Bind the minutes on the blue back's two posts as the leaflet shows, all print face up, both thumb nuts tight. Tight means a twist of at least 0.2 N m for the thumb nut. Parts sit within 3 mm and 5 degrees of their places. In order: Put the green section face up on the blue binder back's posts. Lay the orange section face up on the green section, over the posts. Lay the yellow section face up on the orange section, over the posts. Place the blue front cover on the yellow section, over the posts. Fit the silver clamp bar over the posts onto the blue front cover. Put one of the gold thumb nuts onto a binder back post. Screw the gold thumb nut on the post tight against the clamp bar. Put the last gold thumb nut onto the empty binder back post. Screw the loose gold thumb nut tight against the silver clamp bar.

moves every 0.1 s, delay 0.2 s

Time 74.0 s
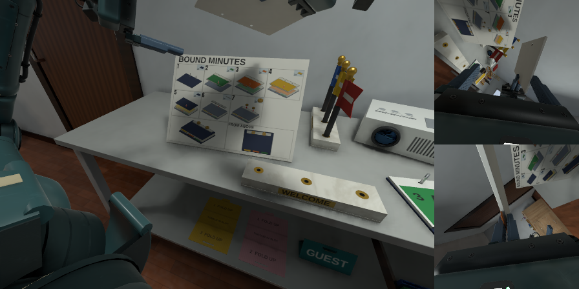C534 R512489362437522574486591461005e581501259 L480497355583532545514409539110e393541316 E537534

E359500
E361500
E375500
E402500
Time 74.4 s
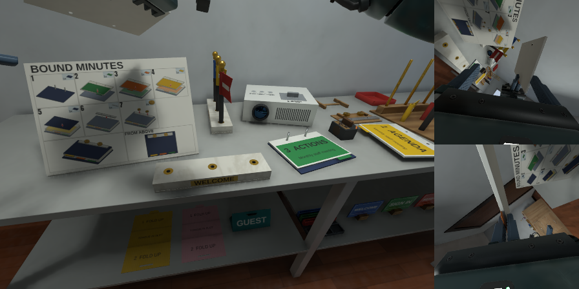C534 R432489345405522522512591460005e549501302 L411497319540532586488409540110e364541237 E500534

E436500
hold
hold
hold
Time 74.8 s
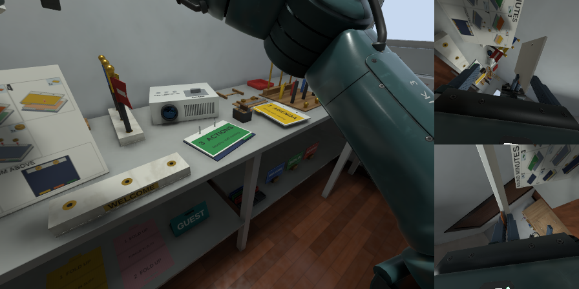C534 R398489316403522489525591466005e522501315 L386497284509532594476409534110e370541191 E481534

hold
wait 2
R515503499502498502500 L511502497500503505500
R532507497505496503500 L523505495501506510500
R545510498507495504500 L533506493501509513500
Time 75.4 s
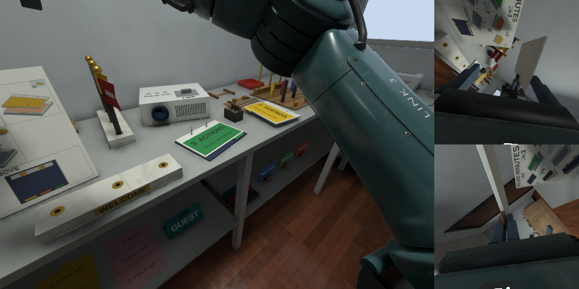C534 R397489314403522487525591467005e524501317 L386497282508533594476409533110e371541189 E480534

R548512496507494504500 L536507492501510514500
R549513496507494504500 L536507493501510515500
R551514498507495504500 L536508495500510515500
R550515500507496504500 L535509500500510515500
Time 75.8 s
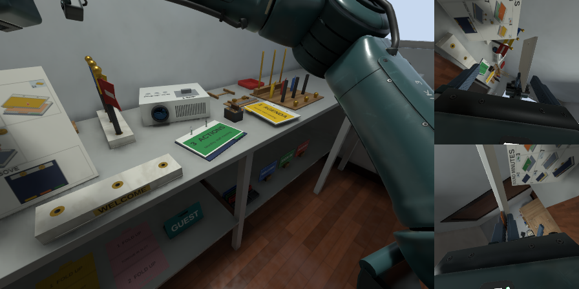C534 R417494313403518482522595478005e545506325 L400500279514533593499406534110e371541188 E480534

R549517501506497505500 L533511506501511515500
R548519503505498505500 L531512513501511515500
R547522506504499504500 L529514519501511515500
R545524509503500503500 L527515526501510515500
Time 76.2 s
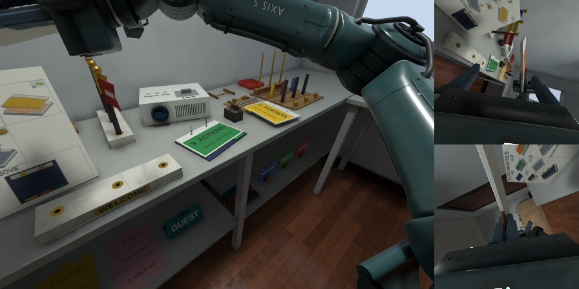C534 R438501313403513478516598488005e567516328 L415504280520536591526408531110e370538192 E480534

R544525510503502503500 L526516530500510515500
R544527512502503503500 L526517533500510515500e495482534
R543527513501504502500 L526517534501510514500
R542528513501506500500 L526517534501510515500
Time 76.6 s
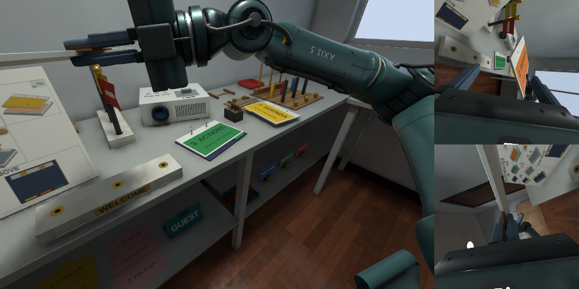C534 R456510316403509480511599492005e582527326 L426510291524540588549416525110e368533202 E480534

R542529514501507499500 L527517536501510515500
R541529514501508498500 L528516537502510514500
R541530514501509497500 L529517538501510515500
R541530514501509496500 L530517538501510515500e513486548
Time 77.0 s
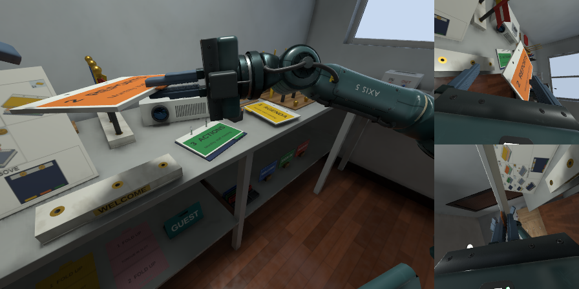C534 R477524322401509490510599492005e605540312 L439518308528546584572431513110e368524226 E480534

R541531515501510495500 L530516539501510515500e517487547
R541531517501510494500 L529515540501510515500e520489546
R539531518500510494500 L527514541501510514500
R537530523499510495500 L526512543501510514500
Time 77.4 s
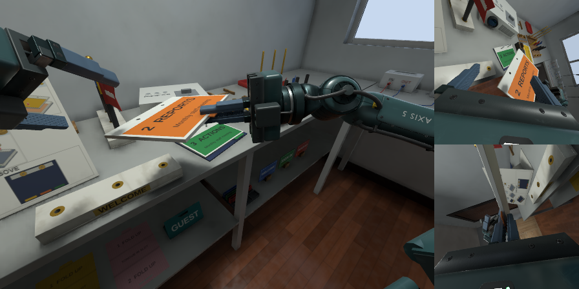C534 R493536328401515503515599492005e616542299 L451525323530551581585448502110e373520242 E480534

R536529529499510495500 L525511544501510515500
R531525536498509496500 L524509545502510515500
R525521540498508498500 L522508545501509514500
R520519542499507499500 L520507543501509513500e533494530
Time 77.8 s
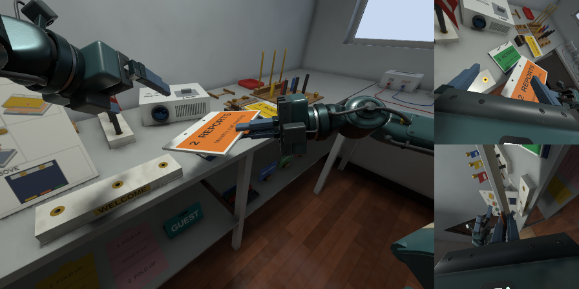C534 R512551340405524519522597488005e624541283 L465531344529558576595471485110e388517265 E480534

R515515539499506500500 L518506539501508512500
R511511533500506500500 L514504533501507510500
R510509529500505500500 L512503528501506508500
R507506523500503501500 L508502521501504506500
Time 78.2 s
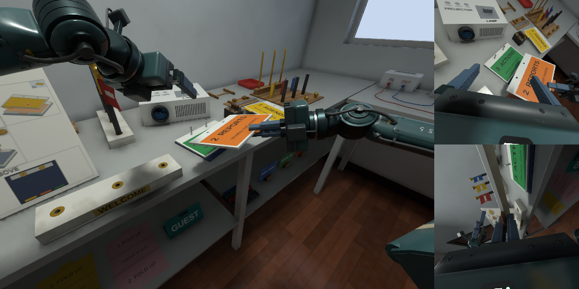C534 R520559357408526528522596483005e622542288 L474535363527563573596491472110e402515277 E480534

R505504516500502501500 L506501515501503504500
R503502508500502501500 L503501508501502502500
R501500503
hold
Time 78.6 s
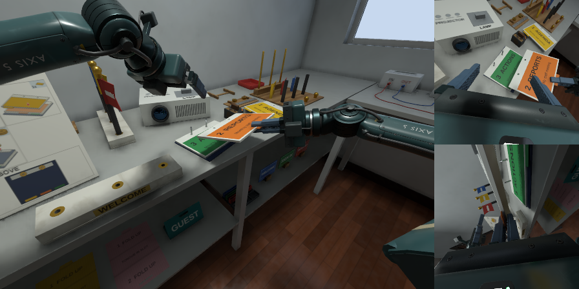C534 R523562366409526532521596482005e621543290 L477536371526564572594499466110e408516281 E480534

R499499500501500500500
hold
hold
hold
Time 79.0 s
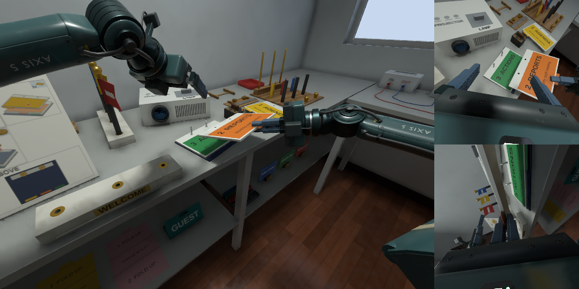C534 R523562367409526533521596482005e621543291 L477536371526564572594500466110e408516281 E480534

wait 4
R488501510
R475502521500501500500
R467503526
R467502526500502500500
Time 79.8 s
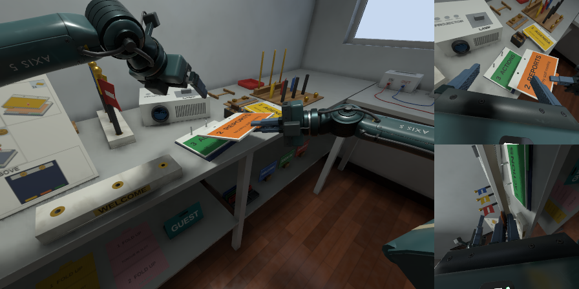C534 R519562370409526533521596482005e617545297 L477536371526564572594500466110e408516281 E480534

R468502525
R472503523501501499500
R479507517
R488509510
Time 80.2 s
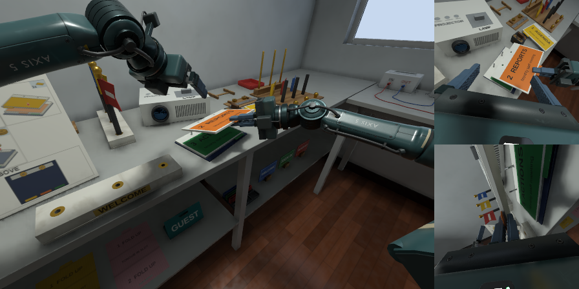C534 R507563380410526534521596482005e609548307 L477536371526564572594500466110e408516281 E480534

R495509505
R499505502
R500502500
Re501495500
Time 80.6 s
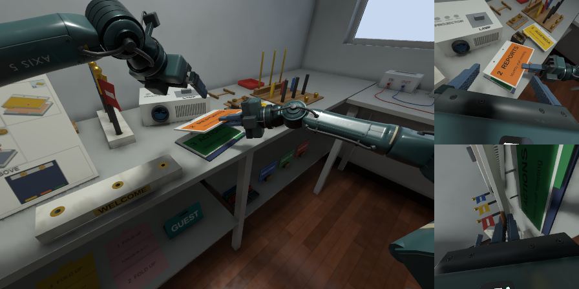C534 R500567385410527535522596482005e604550313 L477536371526564572594500466110e408516281 E480534

hold
hold
L500499500
hold
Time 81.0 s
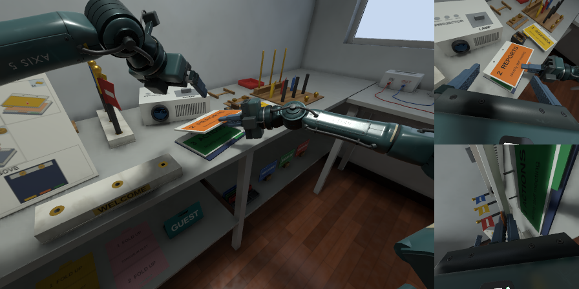C534 R500567385410527535522596482005e604548313 L477536371526564572594500466110e408516281 E480534

hold
R499503499500501500500
R499506499
R499506499
R500506500
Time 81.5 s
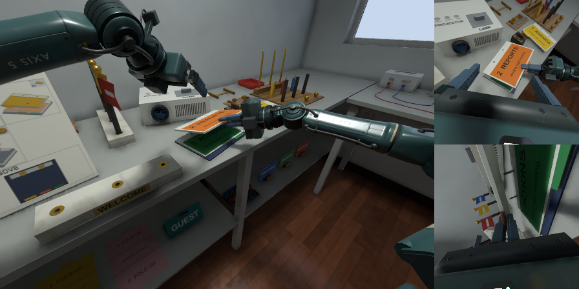C534 R500568385411528535522596482005e604548313 L477535371526564572594500466110e408516281 E480534

R500506500
R500505500
hold
R499502500
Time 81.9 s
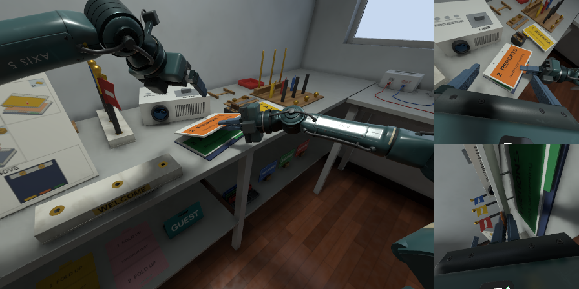C534 R500571385411527536522596482005e604549313 L477536371526564572594500466110e408516281 E480534

hold
hold
R500499500
hold
hold
